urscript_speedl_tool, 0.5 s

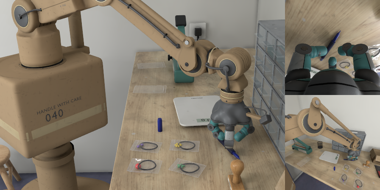R 215 519 894, 0 100 0, -96 0 -27, 30, tips 0 -25 110, 22 13 110, -22 13 110. Camera 560, -2 39 92, 100 5 0

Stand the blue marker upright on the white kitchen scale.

speedl(in_tool([0.001, -0.002, 0.017, -0.01, -0.01, 0.00]), a=5)
rq_move(197)
set_thumb([0.000, 0.000, 0.000])
set_index([0.000, 0.000, 0.000])
set_middle([0.000, 0.000, 0.000])
